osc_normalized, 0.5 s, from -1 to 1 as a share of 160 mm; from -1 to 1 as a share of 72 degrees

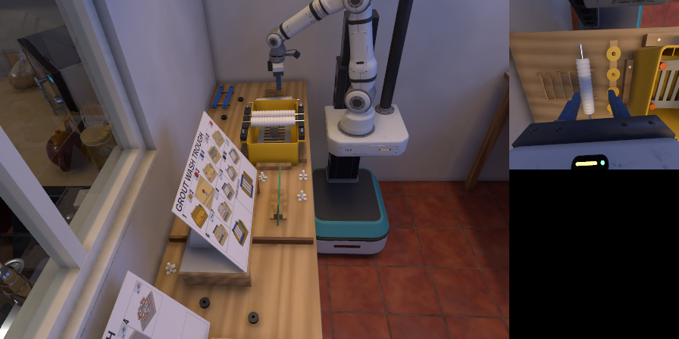R -87 -351 139, -6 1 -100, 100 7 -6, 52. Base. Camera 1406 -283 964, -73 -11 -67, -8 99 -8

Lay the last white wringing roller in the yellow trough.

[-0.178, -0.005, -0.294, 0.000, -0.044, -0.001, 0.06, 0.000, 0.000, 0.000]
